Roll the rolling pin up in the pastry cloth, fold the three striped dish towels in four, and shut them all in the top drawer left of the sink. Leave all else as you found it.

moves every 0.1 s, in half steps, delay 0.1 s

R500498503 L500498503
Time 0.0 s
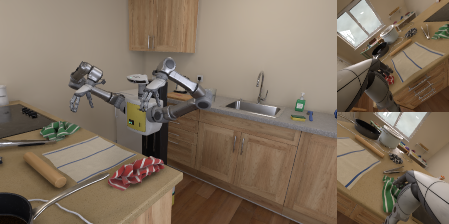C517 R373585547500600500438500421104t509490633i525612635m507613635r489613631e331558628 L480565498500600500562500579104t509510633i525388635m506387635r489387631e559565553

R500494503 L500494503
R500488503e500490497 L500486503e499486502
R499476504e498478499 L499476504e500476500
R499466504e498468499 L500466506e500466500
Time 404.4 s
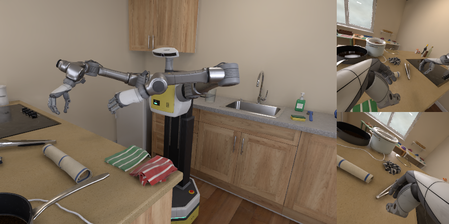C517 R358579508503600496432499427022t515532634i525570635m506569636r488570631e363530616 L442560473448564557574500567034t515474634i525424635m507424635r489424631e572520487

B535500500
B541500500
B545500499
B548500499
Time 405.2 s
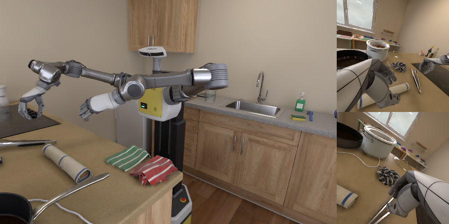C517 R336580481503600496432499427022t515532634i525570635m506569636r488570631e341530589 L420560446449564557574500567034t515474634i525424635m507424635r489424631e550520459

B534500500
B526500499
B518500499
hold
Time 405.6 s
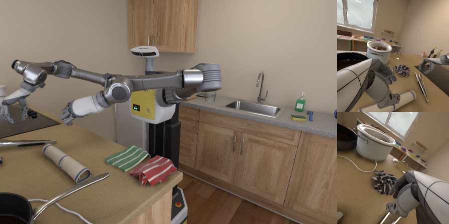C517 R326580469503600496432500427022t515532634i525570635m506569636r488570631e332529577 L410561433449564557574500567034t515474634i525424635m507424635r489424631e541520447

hold
hold
hold
hold
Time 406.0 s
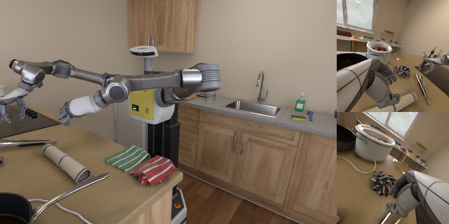C517 R326579468503600496432499427022t515532634i525570635m506569636r488570631e331529576 L410560433449564557574500567034t515474634i525424635m507424635r489424631e540520446

hold
hold
hold
hold
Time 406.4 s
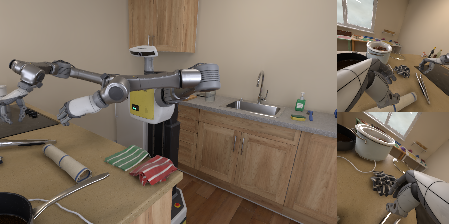C517 R325580467503600496432500427022t515532634i525570635m506569636r488570631e331530576 L409560432449564557574500567034t515474634i525424635m507424635r489424631e540520446

hold
R502502491496512502500t500499500i500501500m500501500r500501500
R503506481492524503500t499495500i500504500m500505500r500505500
R504506477490528505500t499492500i500508500m500508500r500508500
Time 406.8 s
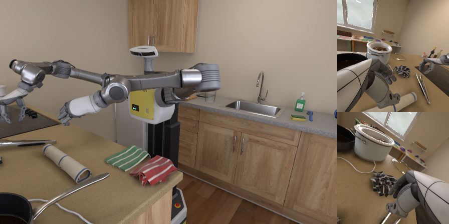C517 R325580467503600495429498429022t515532634i525570635m506570636r488570631e331529575 L409560433449564557574500567034t515474634i525424635m507424635r489424631e540520446

R503508479489528506500t498490500i500510500m500510500r500510500
R504508480489528506500t499492500i500508500m500508500r500508500
R504508480490528505500
R503512481492528506500
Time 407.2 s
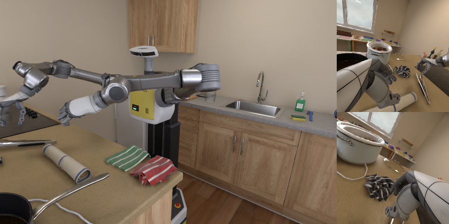C517 R325582461497599487416491446043t514521634i525580635m506580636r488581631e334528569 L409560432449564557574500567034t515474634i525424635m507424635r489424631e540520446

R503514481492528506500
R503512481489528506500
R503512484489528506500
R505514485490528505500
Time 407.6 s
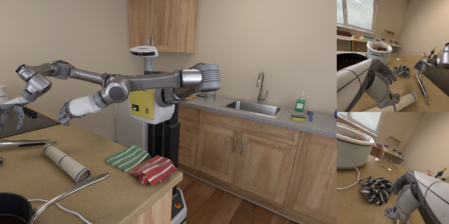C517 R325585456490598482407484466046t513520634i525582635m506582636r488583631e337529561 L409560432449564557574500567034t515474634i525424635m507424635r489424631e540520446

R505516485490528505500
R503516484489528504500
R502516486487526500500
R503520487486526498500
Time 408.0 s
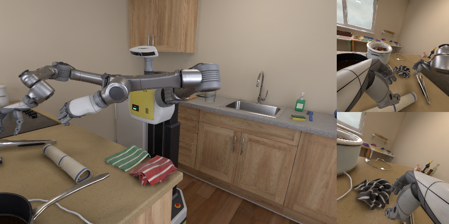C517 R326588452483596477403480487047t513520634i525582635m506582636r488583631e341531552 L409560432449564557574500567034t515474634i525424635m507424635r489424631e540520446

R505522488486526498500
R504524490486526498500
R505524488486526498500
R504526490486526498500
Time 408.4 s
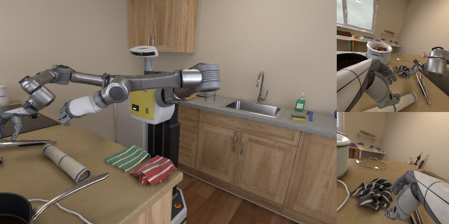C517 R326593449480593471402481508047t513520634i525582635m506582636r488583631e345535546 L409560432449564557574500567034t515474634i525424635m507424635r489424631e540520446

R504526490486526498500
R502526491486526498500
R499526492486526498500
R495526493489522498500
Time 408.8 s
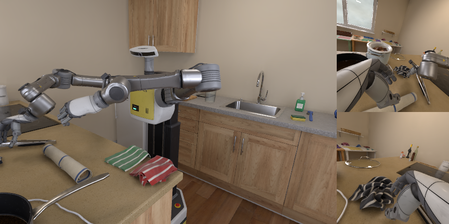C517 R327599446475590465405485529047t513520634i525582635m506582636r488583631e348540540 L410560432449564557574500567034t515474634i525424635m507424635r489424631e540520446

R494526492492516501500
R492526491494508500500
R491526492
R491524492
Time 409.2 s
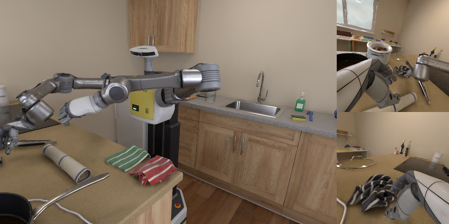C517 R325605443471588463410488542047t513520634i525582635m506582636r488583631e352545535 L410560432449564557574500567034t515474634i525424635m507424635r489424631e540520446

R489524491
R489526491
R491526492
R494514495
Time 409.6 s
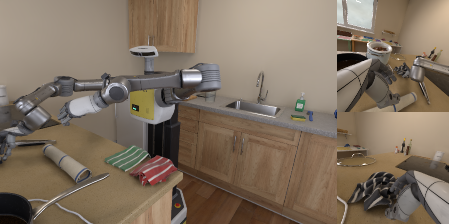C517 R323611440471588463410488541047t513520634i525582635m506582636r488583631e354549533 L410560432449564557574500567034t515474634i525424635m507424635r489424631e540520446

hold
R502498504
hold
hold
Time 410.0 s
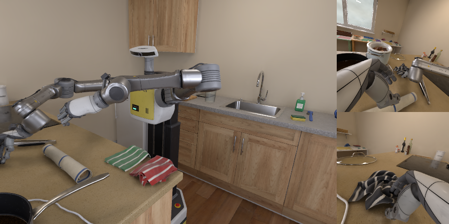C517 R322613439471588463410488541047t513520634i525582635m506582636r488583631e355551532 L410560432449564557574500567034t515474634i525424635m507424635r489424631e540520446

hold
R497500503
R497500503
hold
R500498503
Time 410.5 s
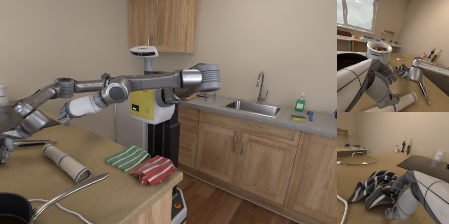C517 R322613439471588463410488541047t513520634i525582635m506582636r488583631e355551532 L410560432449564557574500567034t515474634i525424635m507424635r489424631e540520446

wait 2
R498498499t501505500i500497500m500496500r500496500
R495496496t501508500i500493500m500492500r500493500
R497496497t502511500i500490500m500490500r500490500
Rt502510500i500489500r500490500
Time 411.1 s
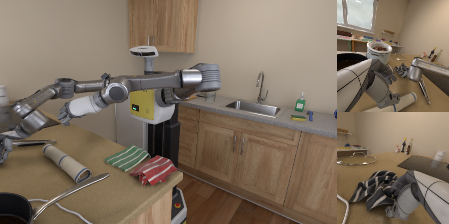C517 R321613438471588463410488541035t514525634i525577635m506576636r488577631e355551531 L410560432449564557574500567034t515474634i525424635m507424635r489424631e540520446

Rt501504500i500495500m500494500r500495500
Rt500503500i500496500m500495500r500496500
Rt500502499i500498499m500498499r500495500
Rt501508498i499494499m500497499r500493500
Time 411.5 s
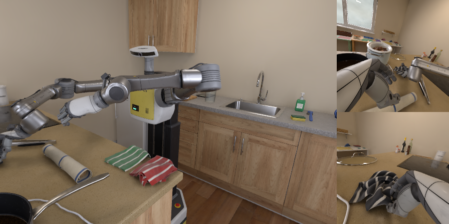C517 R322613438471588463410488541020t516533634i525569636m506569636r488569632e356551531 L409560432449564557574500567034t515474634i525424635m507424635r489424631e540520446

Rt501513496i499492498m500496498
Rt501512497
Rt500507498i500495499m500497499r500498500
Rt499502500i500498500
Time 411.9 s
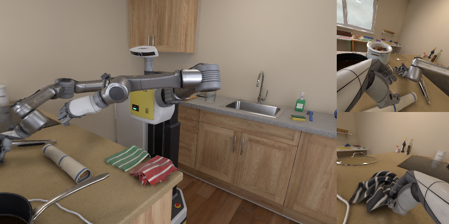C517 R322613438471588463410488541003t518544631i524561634m506565634r488563632e356551531 L410560432449564557574500567034t515474634i525424635m507424635r489424631e540520446

Rt499499501i500499500m500499501r500498500
Rt499497501i500501500m500500501r500498500
Rr500498500
Rt499497501r500498500
Rt499497501i500501501
Rt499498501i500500501
Rt500504499i500497500m500499500
Rt501510497i500494498m500497499
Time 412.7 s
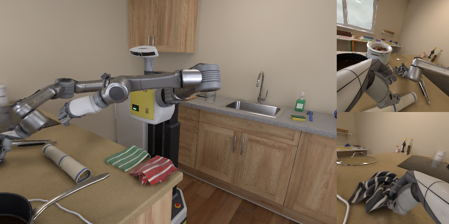C517 R322613438471588463410488541008t517539633i524562635m506564635r489559632e356551531 L410560432449564557574500567034t515474634i525424635m507424635r489424631e540520446

Rt501511497i499494498m500496499r500499500
Rt500508497
Rt500507497i499495498r500499500
Rt500508497m500498499r500499500
Rt500508497
Rt500508498
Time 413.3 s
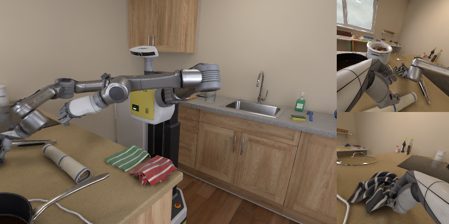C517 R321613438471588463410488541000t518544632i524560634m507561634r489557632e356551531 L410560432449564557574500567034t515474634i525424635m507424635r489424631e540520446

R500496503t500508498
R499482504t500508497
R500468506t500508497i499494498m500497499r500499500
R502460507t500508497
R503458508t500508497
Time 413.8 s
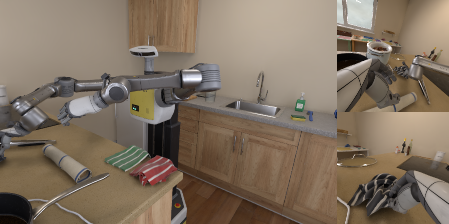C517 R322609438471588463410488541000t518545632i524560634m507561634r489557632e355549532 L409560432449564557574500567034t515474634i525424635m507424635r489424631e540520446

R502456507t500508497
R502452507t500508497
R503450508502496501500t500508497
R502448510502494504500t500508497
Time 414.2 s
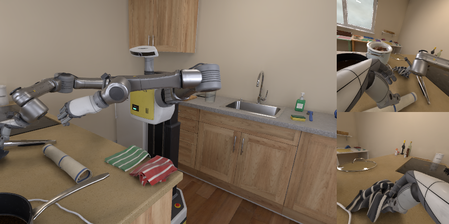C517 R322599439471588463410488541000t518545632i524560635m507560634r489556632e354544533 L410560432449564557574500567034t515474634i525424635m507424635r489424631e540520446

R501444511502490507500t500508497
R502442513502488507500t500508497
R504438514502488507500t500508497
R503436515502488507500t500508497
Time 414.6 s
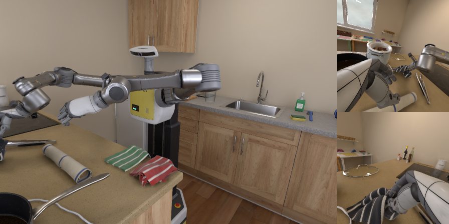C517 R323587441470587462407483534000t518545632i524560635m507560634r489556632e352536537 L409560432449564557574500567034t515474634i525424635m507424635r489424631e540520446

R503434515502486507500t500508497
R503434515503486508500t500508497
R503432515503488508500t500508497
R504430517502488507500t500508497
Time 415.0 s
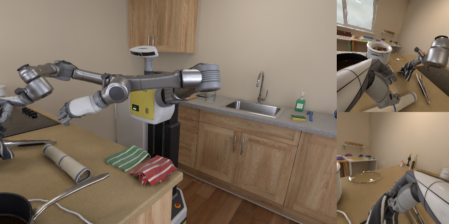C517 R323574444468586461406476524000t518545632i524560635m507560634r489556632e350528542 L409560432449564557574500567034t515474634i525424635m507424635r489424631e540520446

R506430518502486507500t500508497
R503430518502486507500t500508497
R504434520502488507500t500508497e492476528
R506434518502488507500t500508497
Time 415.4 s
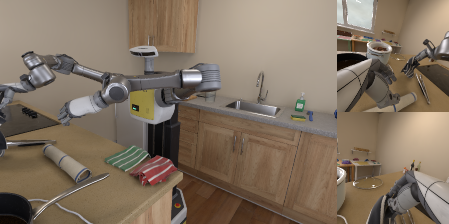C517 R324559446468585459405471514000t518545632i524560635m507560634r489556632e348519549 L410560432449564557574500567034t515474634i525424635m507424635r489424631e540520446

R506434518502488507500t500508497
R507434519502488507500t500508497
R510434522503488508500t500508497
R510434522503488508500t500508497
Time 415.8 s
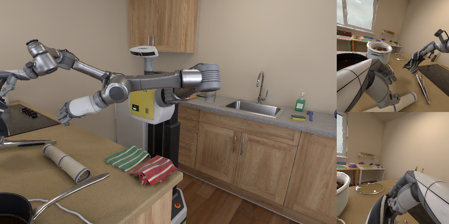C517 R326545450467584458406466505000t518545632i524560635m507560634r489556632e347513555 L409560432449564557574500567034t515474634i525424635m507424635r489424631e540520446

R510434525502488507500t500508497
R510434525502488507500t500508497
R512434526503488508500t500508497
R512434526503488508500t500508497
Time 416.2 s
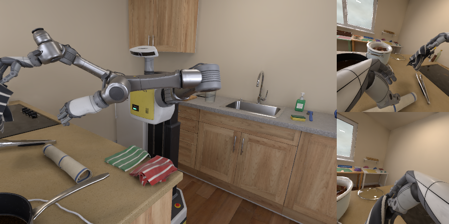C517 R328531454466583456408460496000t518545632i524560635m507560634r489556632e347506562 L409560432449564557574500567034t515474634i525424635m507424635r489424631e540520446

R515432526502488507500t500508497
R513434527502488507500t500508497
R515432529503488508500t500508497
R513438527503490505500t500508497
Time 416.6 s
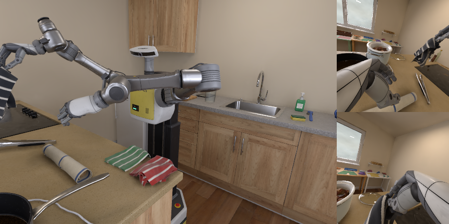C517 R331517459465582455412455487000t518545632i524560635m507560634r489556632e348500569 L409560432449564557574500567034t515474634i525424635m507424635r489424631e540520446

R510460516502492504500t500508497
Rt500508497
R500498503500500500500t500508497
Rt500508497
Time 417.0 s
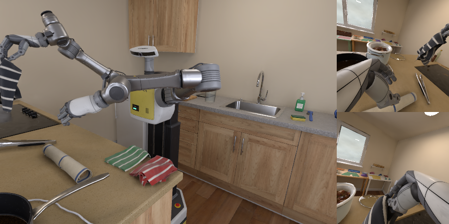C517 R333510462465582455414453482000t518545632i524560635m507560634r489556632e348497572 L409560432449564557574500567034t515474634i525424635m507424635r489424631e540520446

Rt500508497
Rt500508497
Rt500508497
Rt500508497
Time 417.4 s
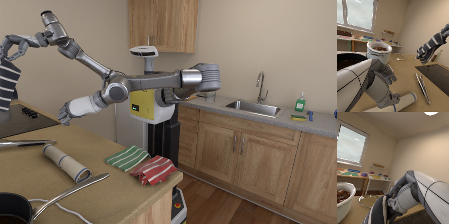C517 R333510462465582455413453483000t518545632i524560635m507560634r489556632e348497572 L409560432449564557574500567034t515474634i525424635m507424635r489424631e540520446

Rt500508497
Rt500508497
Rt500508497
Rt500508497
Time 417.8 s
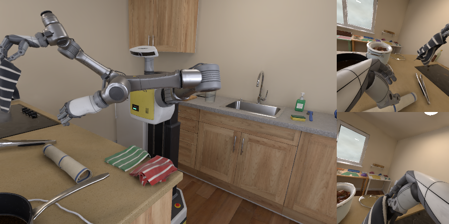C517 R333511462465582455413453483000t518545632i524560635m507560634r489556632e348497572 L409560432449564557574500567034t515474634i525424635m507424635r489424631e540520446

Rt500508497
Rt500508497
Rt500508497
Rt500508497 B496498500
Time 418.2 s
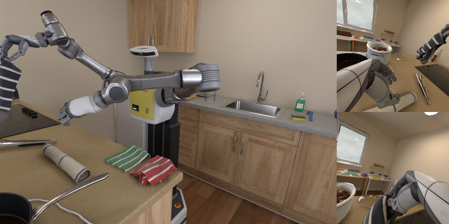C517 R333511462465582455413453483000t518545632i524560635m507560634r489556632e348497572 L409560432449564557574500567034t515474634i525424635m507424635r489424631e540520446

Rt500508497 B488492500
Rt500508497 B477485500
Rt500508497 B466478500
Rt500508497 B458472500
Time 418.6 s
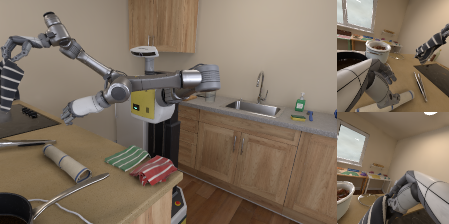C517 R333511468465582455413453482000t518545632i524560635m507560634r489556632e349497579 L410561439449564557574500567034t515474634i525424635m507424635r489424631e540520452

Rt500508497 B452468501
Rt500508497 B448466501
Rt500508497 B447466500
Rt500508497 B449467500
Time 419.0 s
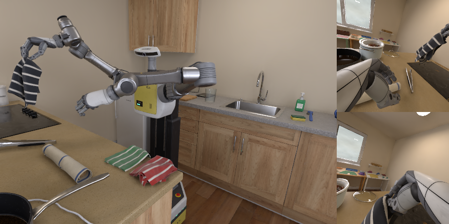C517 R336510495465582455413453482000t518545632i524560635m507560634r489556632e351497602 L413560466449564557574500567034t515474634i525424635m507424635r489424631e543520475

Rt500508497 B453470500
Rt500508497 B459473501
Rt500508497 B468479500
Rt500508497 B478486500
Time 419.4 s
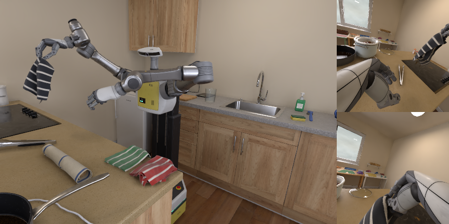C517 R338510518465582455413453482000t518545632i524560635m507560634r489556632e353497625 L415560489448564557574500567034t515474634i525424635m507424635r489424631e545520499

Rt500508497 B489493500
Rt500508497
Rt500508497
Rt500508497
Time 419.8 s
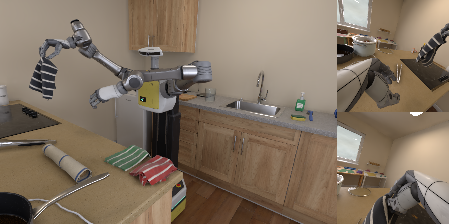C517 R338511522465582455413453482000t518545632i524560635m507560634r489556632e354497632 L415561493449564557574500567034t515474634i525424635m507424635r489424631e545520506

Rt500508497
Rt500508497
Rt500508497
Rt500508497
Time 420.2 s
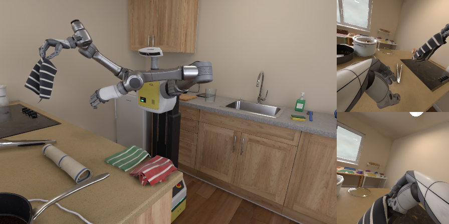C517 R338510522465582455414453482000t518545632i524560635m507560634r489556632e354497633 L415560493448564557574500567034t515474634i525424635m507424635r489424631e545520506

Rt500508497
Rt500508497
Rt500508497
Rt500508497
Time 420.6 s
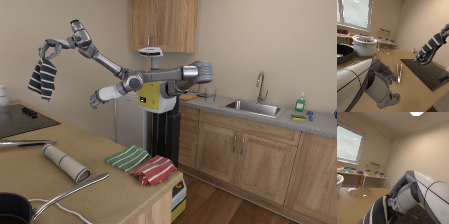C517 R338511522465582455413453482000t518545632i524560635m507560634r489556632e354497632 L415560493448564557574500567034t515474634i525424635m507424635r489424631e545520506

Rt500508497
Rt500508497
Rt500508497
R508500499501500498500t500508497 L503498500502498501500
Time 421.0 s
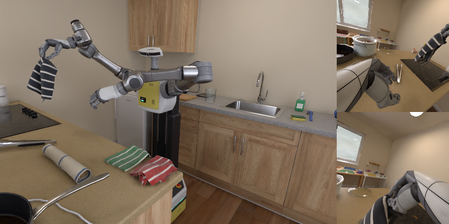C517 R338510522465582455413453482000t518545632i524560635m507560634r489556632e354497632 L415560493448564557574500567034t515474634i525424635m507424635r489424631e545520506

R528502495503500497500t500508497 L511498496503496505500
R545502488505500497500t500508497 L518500492506494508500
R550502485507500495500t500508497 L520500489508494509500
R548502484508500494500t500508497 L520500489508494509500
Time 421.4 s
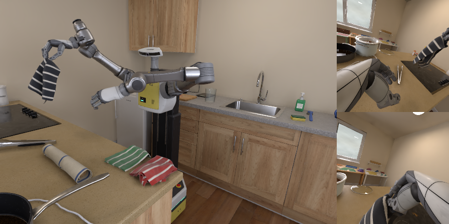C517 R345511520467584457412456481000t518545632i524560635m507560634r489556632e356496629 L417560491444560557572500570034t515474634i525424635m507424635r489424631e548521507

R547504485508500494500t500508497 L518502489508494509500
R546504487507500495500t500508497 L515500492509494508500
R547504485507500495500t500508497 L518500492509494508500
R547502485507500495500t500508497 L518498492508494509500
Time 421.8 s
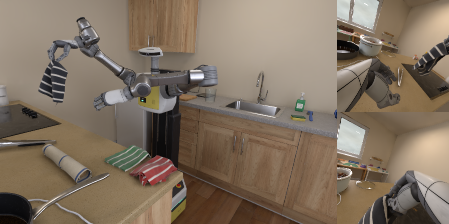C517 R355513516470588462411460479000t518545632i524560635m507560634r489556632e361495622 L421560488438553558569500573034t515474634i525424635m507424635r489424631e552525507

R549502487507500495500t500508497 L518500492508492509500
R547504488505500494500t500508497 L516500490508492509500
R546504487505500494500t500508497 L516500490508494509500
R546504487507500495500t500508497 L516500490508494509500
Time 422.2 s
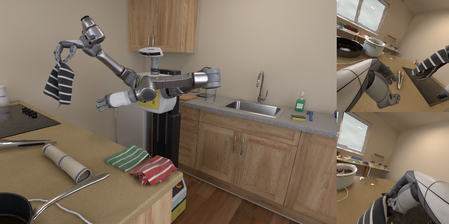C517 R366514512474590466409465477000t518545632i524560635m507560634r489556632e367493615 L425561485431545558565501576034t515474634i525424635m507424635r489424631e557527508

R546504487507500495500t500508497 L518500492508494509500
R538502490504500495500t500508497 L515500495508494507500
R518500497503500497500t500508497 L507498498503498503500
Rt500508497
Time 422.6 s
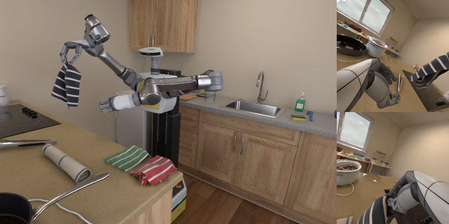C517 R374515509477593470408469476000t518545632i524560635m507560634r489556632e373493609 L428561482427537557561500579034t515474634i525424635m507424635r489424631e561531509

R496498505t500508497
Rt500508497
Rt500508497
Rt500508497
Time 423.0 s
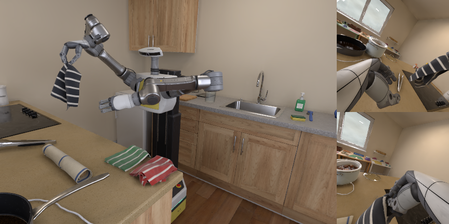C517 R374515509477593471408470476000t518545632i524560635m507560634r489556632e374493608 L428561483427538557562500579034t515474634i525424635m507424635r489424631e561531509

R502498504t500508497
Rt500508497
Rt500508497
Rt500508497
